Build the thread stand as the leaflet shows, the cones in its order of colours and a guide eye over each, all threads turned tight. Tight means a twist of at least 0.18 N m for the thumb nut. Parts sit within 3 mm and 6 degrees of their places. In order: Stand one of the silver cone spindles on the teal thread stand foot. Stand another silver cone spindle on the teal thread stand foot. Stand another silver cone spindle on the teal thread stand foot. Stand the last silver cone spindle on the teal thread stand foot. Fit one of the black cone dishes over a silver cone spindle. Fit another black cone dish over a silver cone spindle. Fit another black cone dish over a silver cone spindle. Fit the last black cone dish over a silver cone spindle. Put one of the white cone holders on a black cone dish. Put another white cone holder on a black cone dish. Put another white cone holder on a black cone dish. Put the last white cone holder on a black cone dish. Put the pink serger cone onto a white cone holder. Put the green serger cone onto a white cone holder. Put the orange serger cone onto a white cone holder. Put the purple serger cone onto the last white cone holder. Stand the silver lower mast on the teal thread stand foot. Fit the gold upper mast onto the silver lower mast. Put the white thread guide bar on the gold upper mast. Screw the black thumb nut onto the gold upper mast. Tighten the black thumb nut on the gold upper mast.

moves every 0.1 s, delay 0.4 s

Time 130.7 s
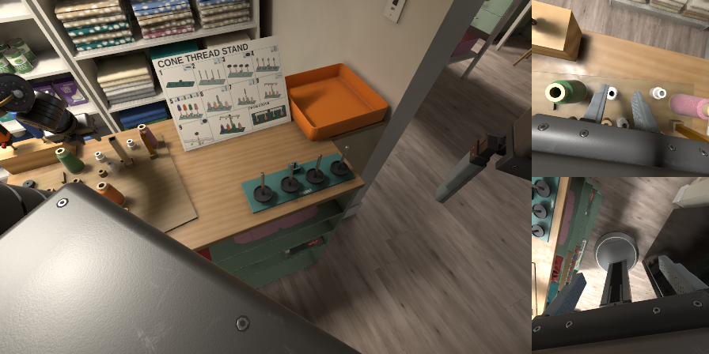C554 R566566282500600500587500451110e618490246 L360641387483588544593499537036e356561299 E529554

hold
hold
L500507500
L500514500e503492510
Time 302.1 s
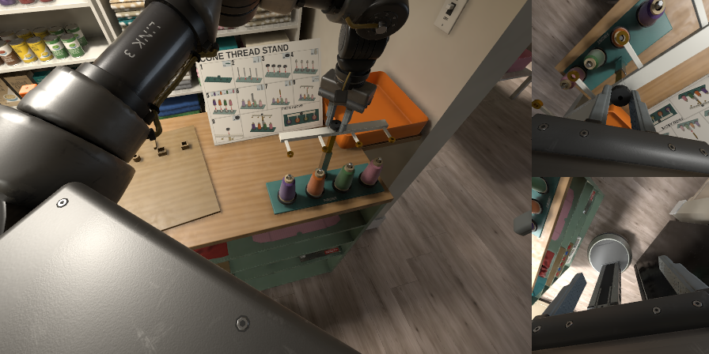C554 R585566272500600500587500451110e626487224 L543609368500600499425501566028e486523348 E529554

L499500500500563500500e502497498
L499500500500563500500e501501500
L500500500500563500500e502501500
L500500500500563500500e502500499
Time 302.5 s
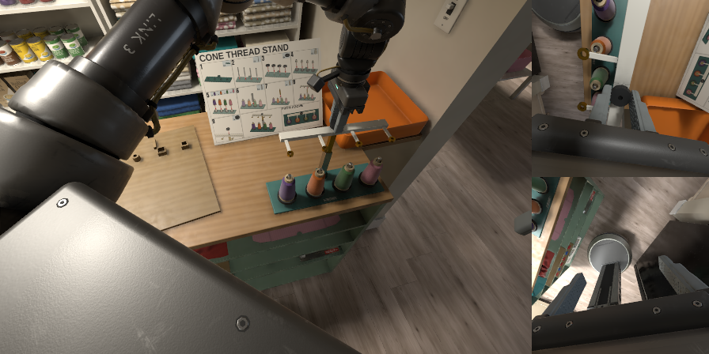C554 R585566272500600500587500451110e626487224 L543609368500600499497501600028e488518345 E529554

L500500500500563500500e502499499
L499500500500563500500e501501500
L499500500500562500500e501500500
L499500500500563500500e500500500
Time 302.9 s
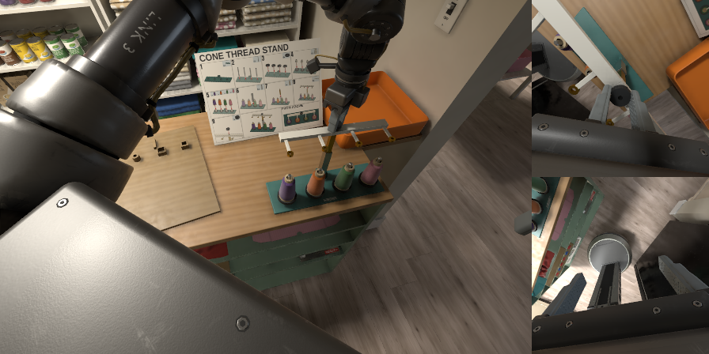C554 R585566272500600500587500451110e626487224 L543609368500600500571501570028e488517345 E529554

L500500500500562500500e500500500
L500500500500563500500e500501501
L500500501500563500500e500499500
L500500501500563500500e500498499
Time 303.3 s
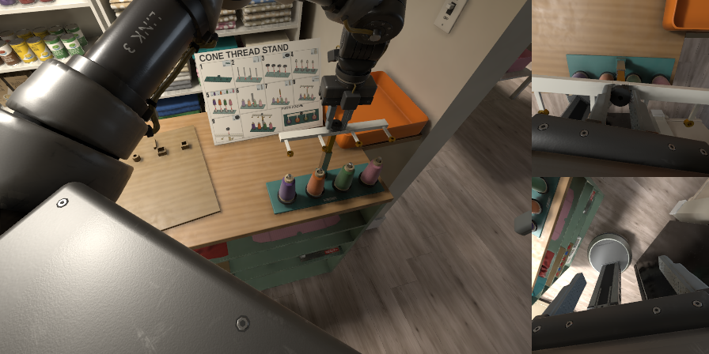C554 R585566272500600500587500451110e626487224 L543609368499600500600501494028e488517345 E529554

L500500500501563500500e499499500
L500500500501563500500e498501501
L500500500501563500500e497501502
L500500501500563500500e499501501
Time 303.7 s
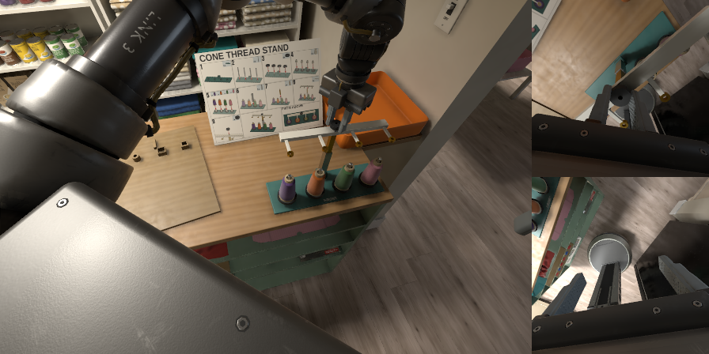C554 R585566272500600500587500451110e626487224 L543609368500600500563500422028e488517345 E529554

L500500500500563500500e499499500
L500500500500562500500
L500500500501563500500
L500500500500559500510
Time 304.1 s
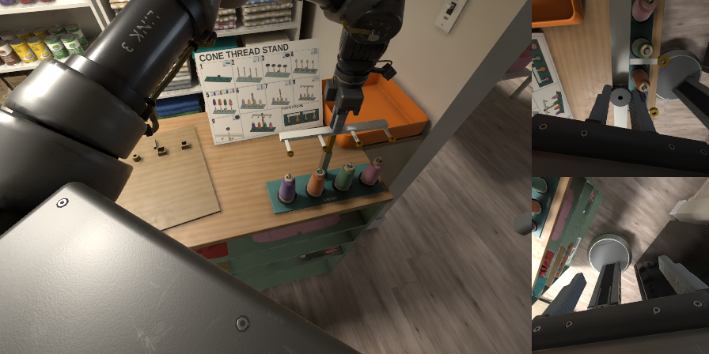C554 R585566272500600500587500451110e626487224 L543609368500600501484501401028e487517345 E529554

L500500500500540500500
hold
hold
hold
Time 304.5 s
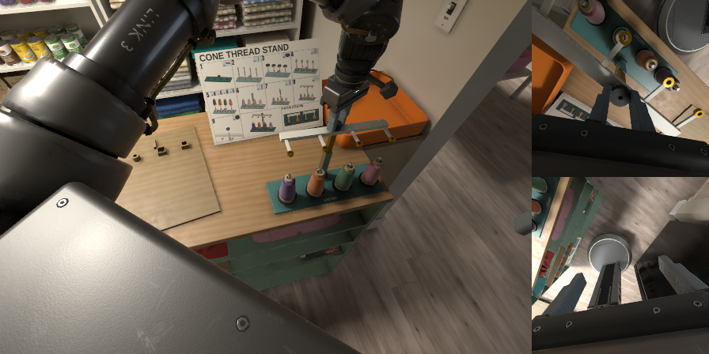C554 R585566272500600500587500451110e626487224 L543609368501600500417501445028e488515344 E529554

hold
hold
L500500500500477500500
L500500500500454500500
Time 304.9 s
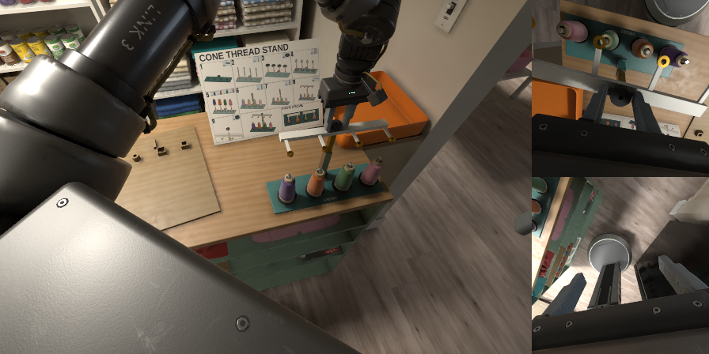C554 R585566272500600500587500451110e626487224 L543609368501600500403501477038e488513343 E529554

L500500500500440500500
L499500501501438500500
L499500500500437500500
L500500500500437500500
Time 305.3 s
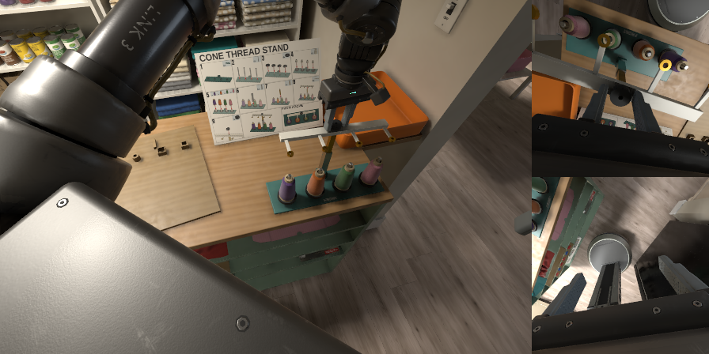C554 R585566272500600500587500451110e626487224 L543609368501600500408501460038e488514343 E529554

L500500500500437500500
L500500500500437500500e500508503
L500500500500438500500
L500500500500438500500e502502500
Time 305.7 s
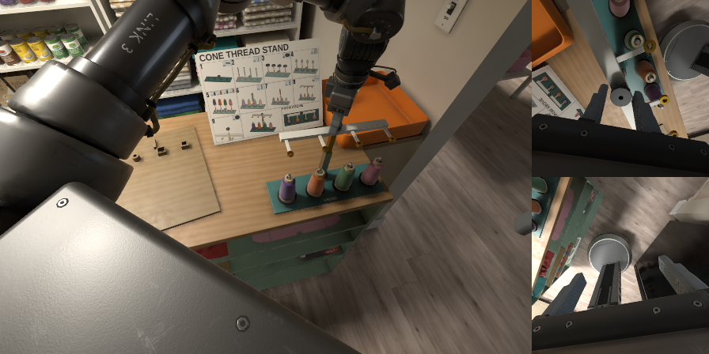C554 R585566272500600500587500451110e626487224 L543609368500600501467501406038e487519346 E529554

L499500499500438500500e502499499
L500499499500437500500e502497498
L500500499500437500500e502500499
L499500500500437501500e502501499
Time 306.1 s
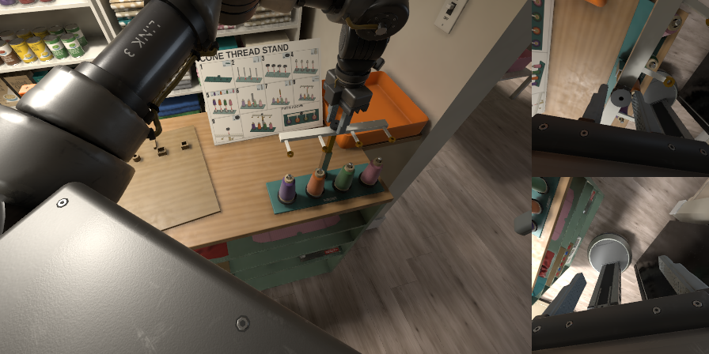C554 R585566272500600500587500451110e626487224 L543609368500600501548501412038e486523348 E529554

L499500500500438501500e501502500
L500500500500437500500e501501500
L500500500500437500500e500500500
L500500500500437500500e499500500
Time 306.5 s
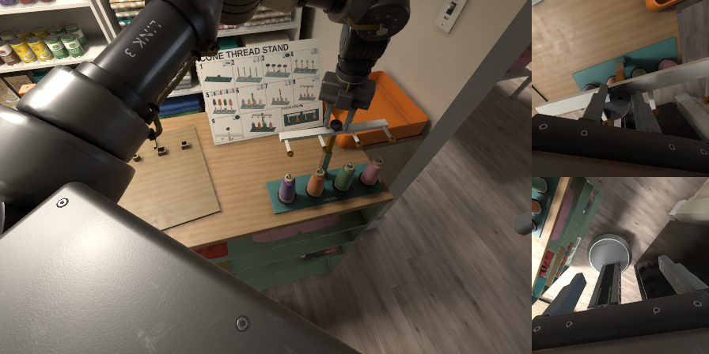C554 R585566272500600500587500451110e626487224 L543609368499600500597501477038e487523347 E529554

L500500499500438500500e499501501
L500500499500438500500e499499500
L500499500500438500500e499500501
L500499500500437500500e499500501
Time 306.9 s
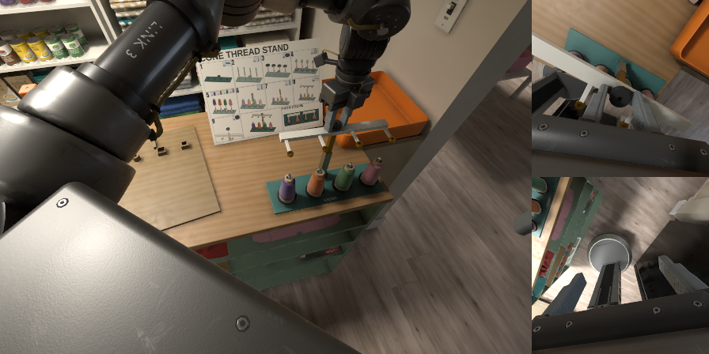C554 R585566272500600500587500451110e626487224 L543609368499600499582501557038e487523347 E529554

L500500500500437500500e498500501
L500500500500436500500e498501501
L500500500500437500500e498501501
L500500500500441500500
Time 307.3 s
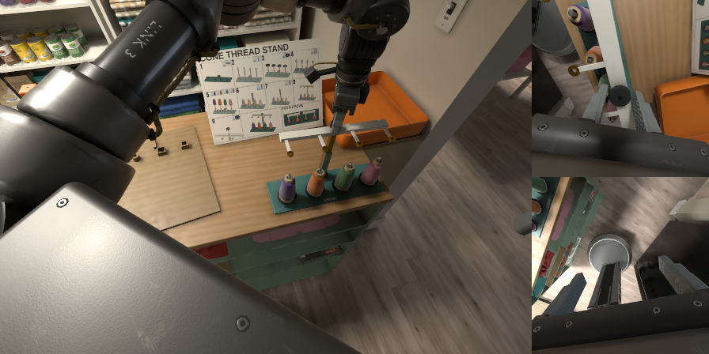C554 R585566272500600500587500451110e626487224 L543609368500600499515501599038e487523347 E529554

L500500500500460500500
hold
L500500500500496500500
L500500500500500500462
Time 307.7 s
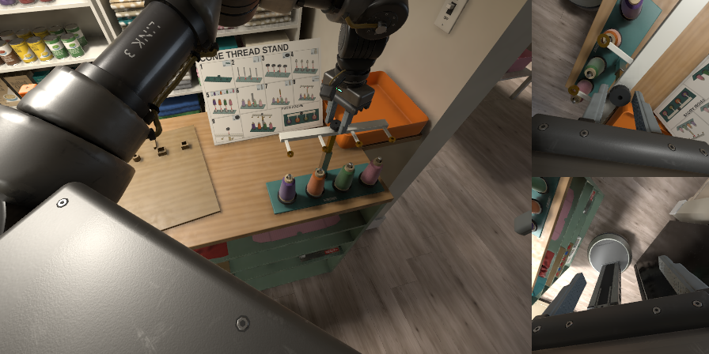C554 R585566272500600500587500451110e626487224 L543609368500600499436501577038e486524348 E529554

hold
hold
hold
hold
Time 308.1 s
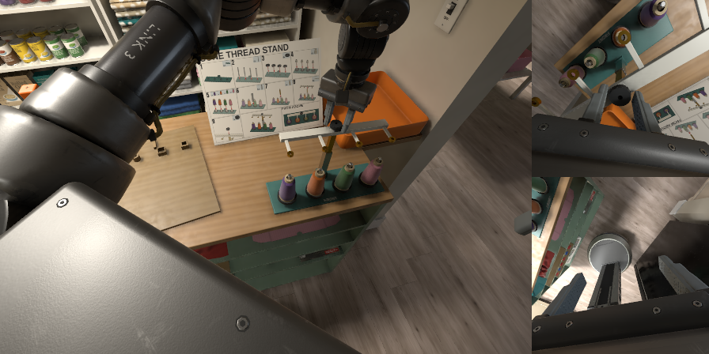C554 R585566272500600500587500451110e626487224 L543609368501600499419501558038e486525349 E529554

L499500499
hold
hold
L500500500
hold
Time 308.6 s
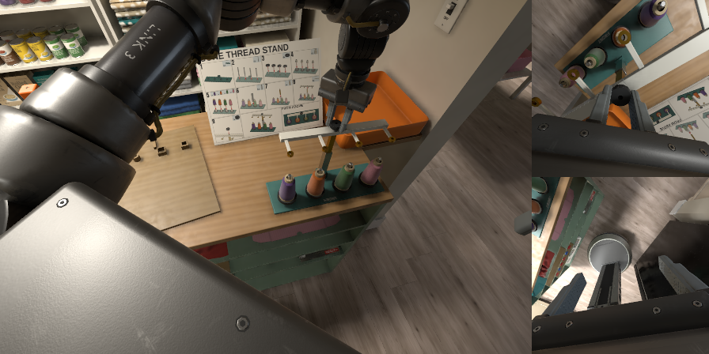C554 R585566272500600500587500451110e626487224 L543609368501600499419501559027e486525349 E529554

hold
hold
L499500500500523500500
L499500500500546500500e502488495
L500500500500560500500
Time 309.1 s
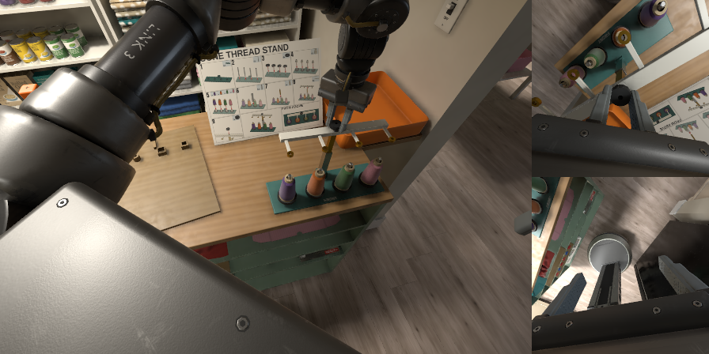C554 R585566272500600500587500451110e626487224 L543609368501600499419501559027e486525349 E529554

L500500500500562500500
L500500500500563500500
L499500500500563500500
L499500500500562500500
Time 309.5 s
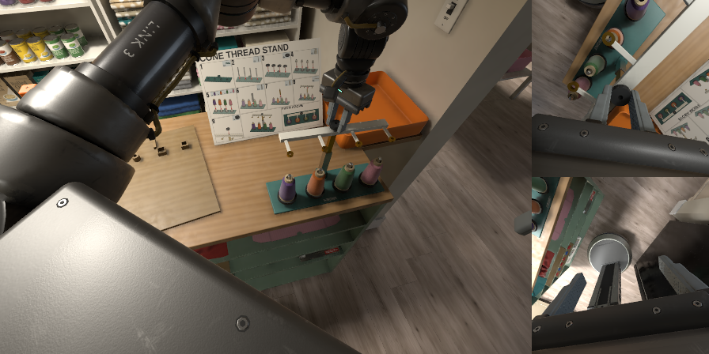C554 R585566272500600500587500451110e626486224 L543609368501600499446501584027e486523348 E529554

L499500500500563500500e503496497
L500500500500562500500e502500499
L500500500500563500500e501503501
L500500500500562500500e501501500
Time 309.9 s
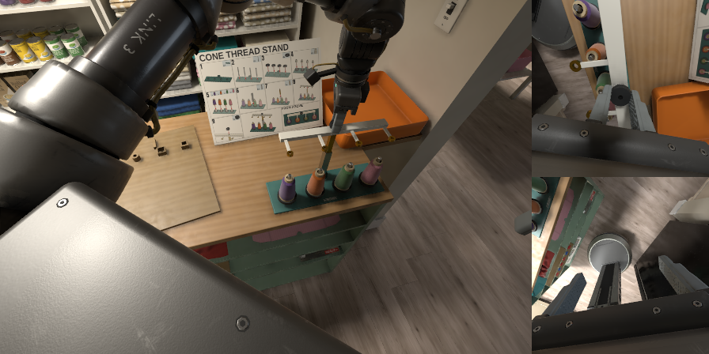C554 R585566272500600500587500451110e626486224 L543609368500600499526501597027e487519346 E529554

L499500500500563500500e500500500
L499500500500563500500e500500500
L499500500500563500500e499499500
L500500500500563500500e500500500
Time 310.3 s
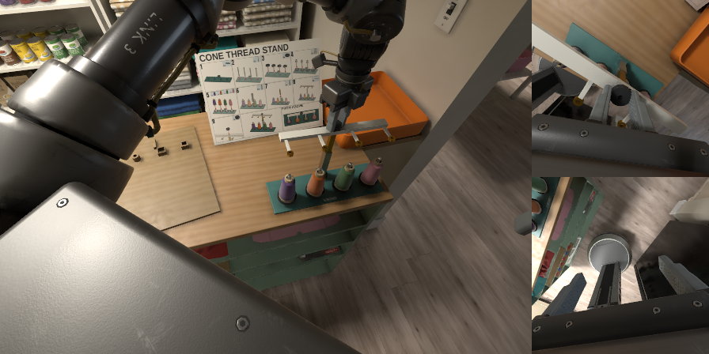C554 R585566272500600500587500451110e626487224 L543609368499600499589501546027e488518345 E529554

L500500500500562500500e500499500
L500500500500562500500e500499500
L500500500500563500500e499499500
L500500500500563500500e499499500
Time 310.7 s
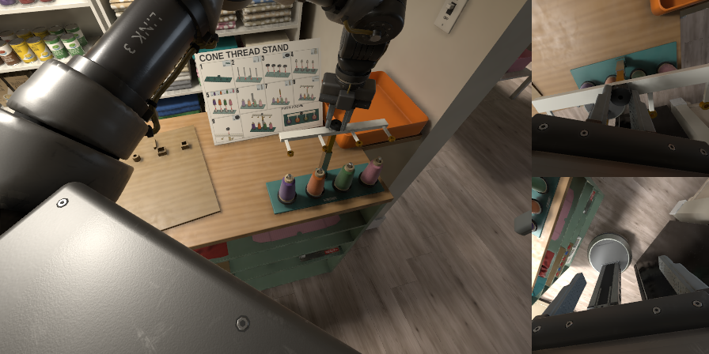C554 R585566272500600500587500451110e626487224 L543609368499600500594501465027e488518345 E529554

L500500500500562500500e498501501
L500500500500562500500e498501501
L500500500500563500500
L500501500500563500500e499499500
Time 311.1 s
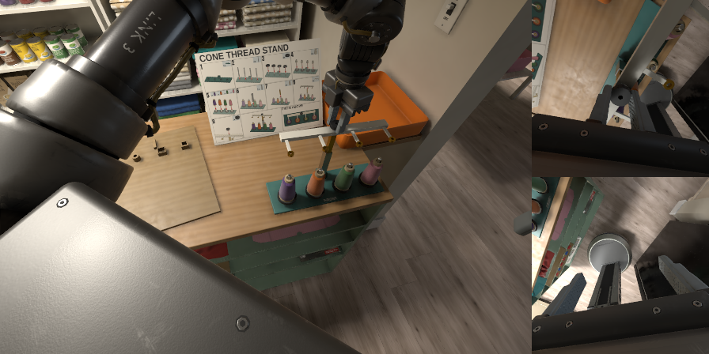C554 R585566272500600500587500451110e626487224 L543609368500600501537501407027e488517345 E529554

L500501500500563500500e499501501
L500501500500563500500
L500501500500559500510e501495497
L500500500500540500500
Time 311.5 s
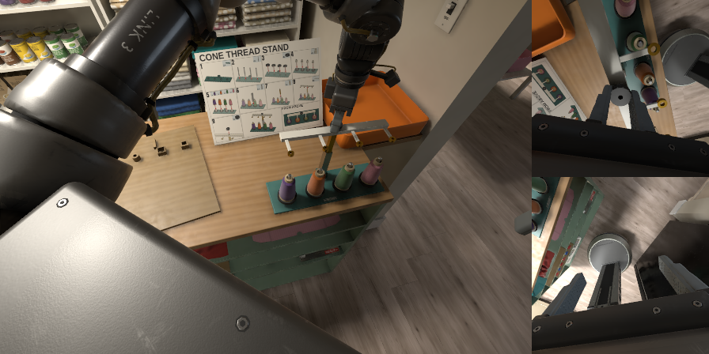C554 R585566272500600500587500451110e626487224 L543609368500600501457501410027e487517345 E529554

hold
L500500500500504500500
hold
hold
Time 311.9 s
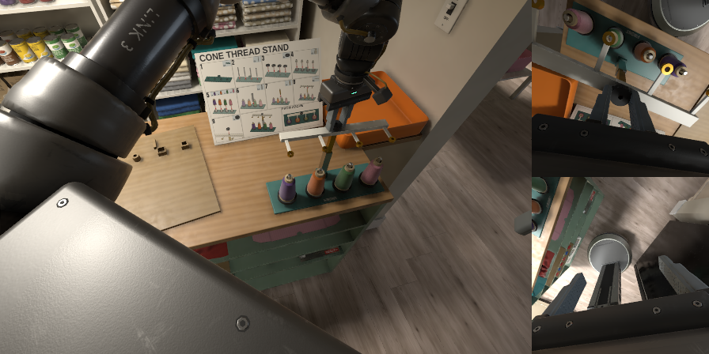C554 R585566272500600500587500451110e626486224 L543609368501600500405501468028e488516344 E529554

hold
L500500500500477500500
L500500500500453500500
L500500500500438500500
L500500501500437500500
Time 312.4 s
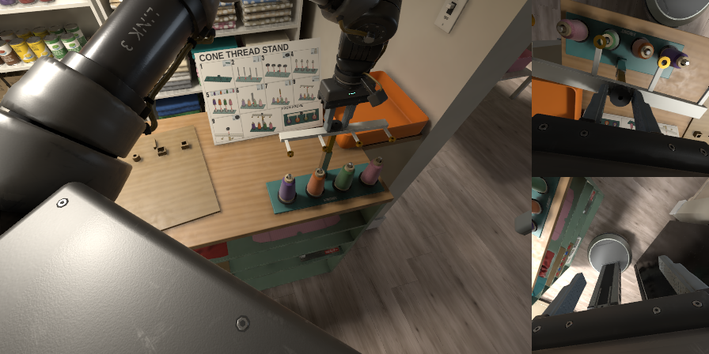C554 R585566272500600500587500451110e626486224 L543609368501600500403501476037e488515344 E529554

L499500501500437500500
L499500500500437500500
L500500499500438500500e500508503
L500500500500438500500e502502500
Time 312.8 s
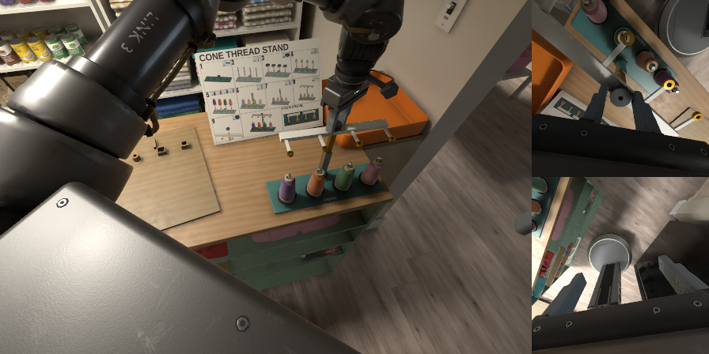C554 R585566272500600500587500451110e626486224 L543609368501600500425501433037e487518346 E529554

L500500500500438500500e503500499
L500500499500437500500e501499499
L500500499500437500500
L499500499500438501500e502501499
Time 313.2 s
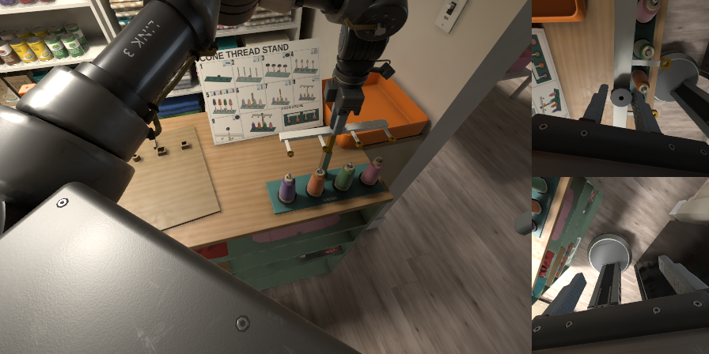C554 R585566272500600500587500451110e626487224 L543609368500600501510501401037e486523348 E529554

L499500500500437500500e503497498
L500499500500437500500
L500499500500437500500e501501500
L500500500500437500500e502499499
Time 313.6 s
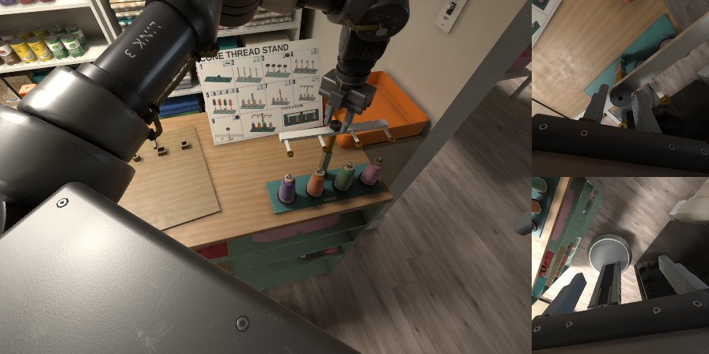C554 R585566272500600500587500451110e626487224 L543609368500600501580501440037e486523348 E529554

L500500500500437500500
L500500499500437500500e500500500
L499500500500437500500e500499500
L500499500500438500500e501497499
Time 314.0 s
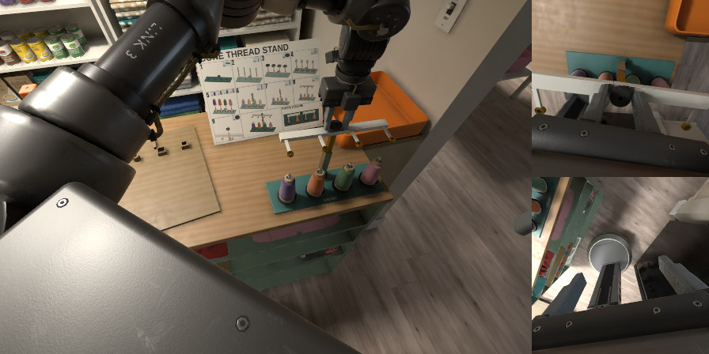C554 R585566272500600500587500451110e626487224 L543609368499600500598501520037e487524348 E529554

L500500499500437500500e499501501
L500500500500438500500e498501501
L500500500500437500500e499501501
L500500500500437500500e498501501
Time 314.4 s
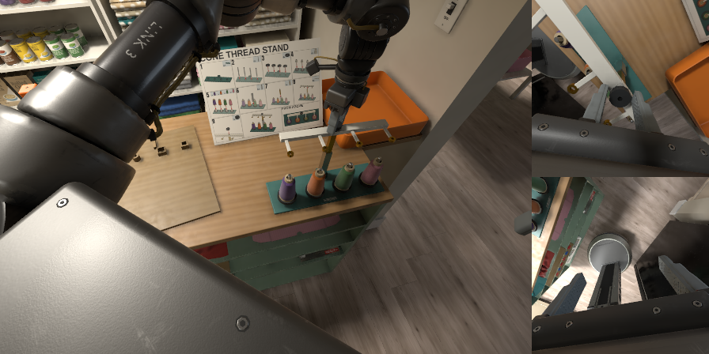C554 R585566272500600500587500451110e626487224 L543609368499600499551501586037e487523347 E529554

L500500500500437500500e498501501
L500500500500441500500e498501501
L500499500500460500500
hold
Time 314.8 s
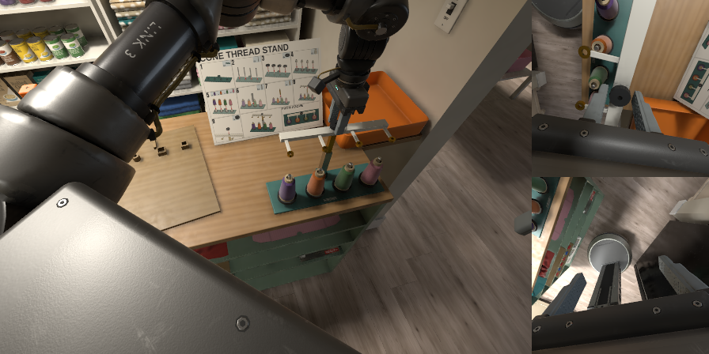C554 R585566272500600500587500451110e626487224 L543609368500600499471501596037e487524348 E529554

hold
L500500500500500500463
hold
hold
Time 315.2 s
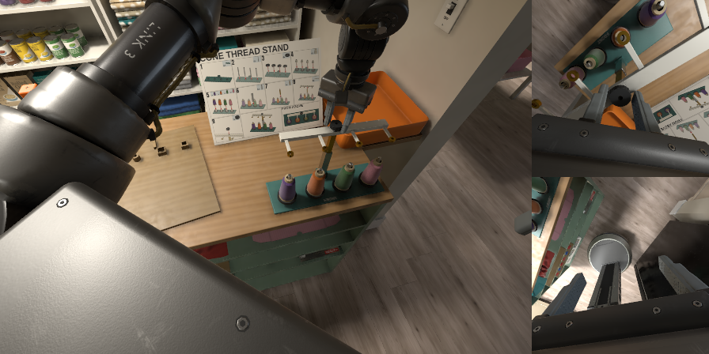C554 R585566272500600500587500451110e626487224 L543609368500600500418501558037e486524348 E529554

hold
hold
hold
hold
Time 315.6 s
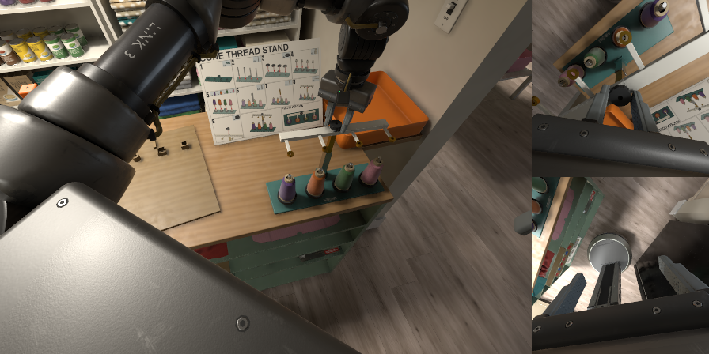C554 R585566272500600500587500451110e626487224 L543609368500600500418501557027e486524348 E529554

hold
L500500500500521500500
L500500500500543500500
L499500500500557500500e502488495
L499500499500559500500
L499500500500558500500
L499500500500558500500
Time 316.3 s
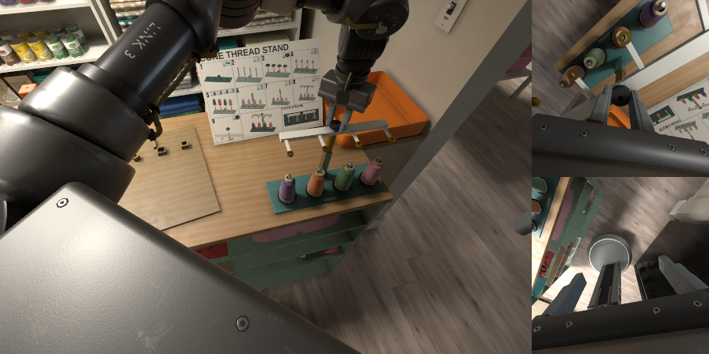C554 R585566272500600500587500451110e626487224 L543609368500600499422501563026e486524348 E529554

L499500500500558500500
L500500500500559500500e504497497
L500500500500559501500e503502499
L500500500500558501500e502504500
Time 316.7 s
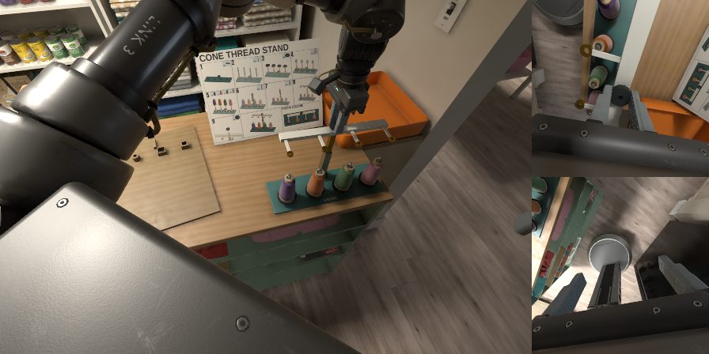C554 R585566272500600500587500451110e626487224 L543609368500600499487501599026e487520346 E529554

L499500500500559500500
L499500500500558500500e501499499
L499500500500558500500e501501500
L499500500500558500500e501502501
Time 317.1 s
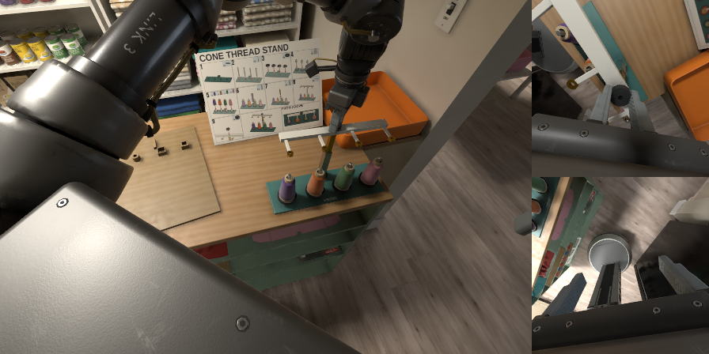C554 R585566272500600500587500451110e626487224 L543609368500600499561501580026e488518345 E529554

L499500501500558500500e500499500
L500500500501558500500e500499500
L500501500501559500500e502499499
L500501500501559500500e500500500
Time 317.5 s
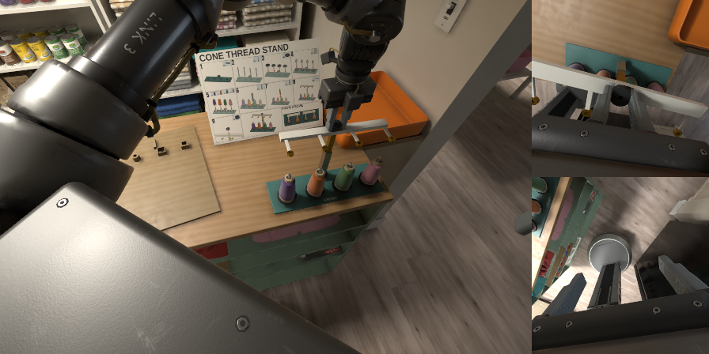C554 R585566272500600500587500451110e626487224 L543609368499600500599501514026e488518345 E529554

L500501501500558500500e499500500
L500501501500559500500e499499500
L500501501500559500500e499499500
L500501500501559500500e499500501
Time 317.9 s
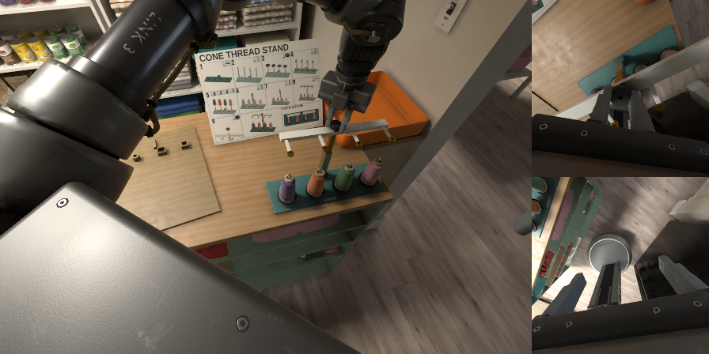C554 R585566272500600500587500451110e626487224 L543609368500600500580501441026e488518345 E529554

L500501500501559500500e499500501
L500501501500558500500e499501501
L500501501500559500500e498501501
L500501500500559500500e499500500
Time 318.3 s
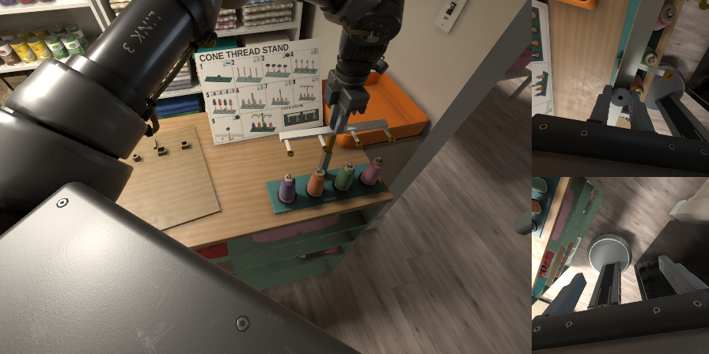C554 R585566272500600500587500451110e626487224 L543609368500600500516500401026e488517345 E529554

L500501500500558500500
L500501500500555500511
L500501500500537500500
hold
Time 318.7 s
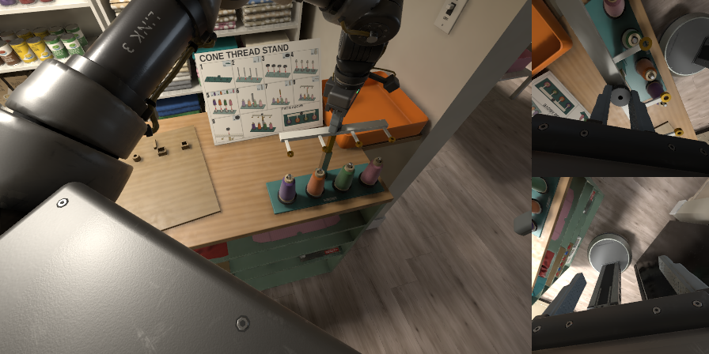C554 R585566272500600500587500451110e626487224 L543610368501600500442501419026e487517345 E529554

hold
hold
L500499500
hold
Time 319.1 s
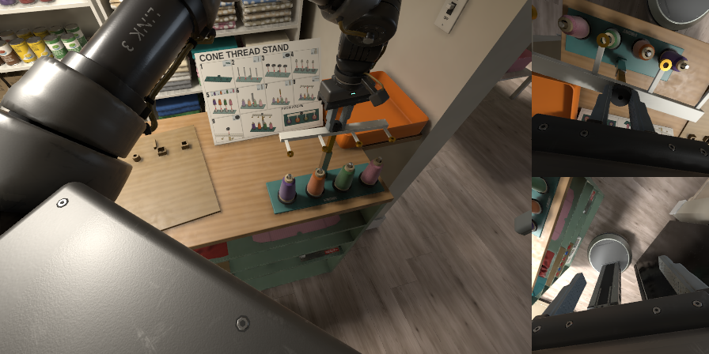C554 R585566272500600500587500451110e626487224 L543610368501600500403501474031e488515344 E529554

hold
hold
hold
L500500500500477500500
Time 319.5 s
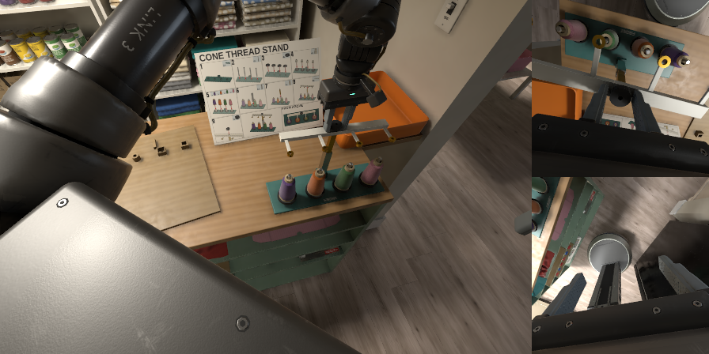C554 R585566272500600500587500451110e626486224 L543610368501600500403501477037e488515344 E529554

L500500500500454500500
L500500500500439500500
L499500500500438500500
L499500500500438500500
L500500500500437500500
